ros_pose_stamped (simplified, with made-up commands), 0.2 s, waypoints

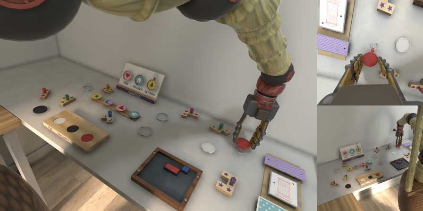R 782 -290 853, 1 0 -100, -35 94 -1, 52. Base. Camera 145 -280 1312, 72 43 -55, 57 -82 10
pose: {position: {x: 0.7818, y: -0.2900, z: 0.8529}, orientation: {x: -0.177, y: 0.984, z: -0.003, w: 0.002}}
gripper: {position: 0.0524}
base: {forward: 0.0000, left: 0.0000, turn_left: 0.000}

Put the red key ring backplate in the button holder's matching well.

pose: {position: {x: 0.7605, y: -0.2631, z: 0.8794}, orientation: {x: -0.280, y: 0.960, z: -0.001, w: -0.001}}
gripper: {position: 0.0478}
base: {forward: -0.0001, left: -0.0002, turn_left: 0.000}
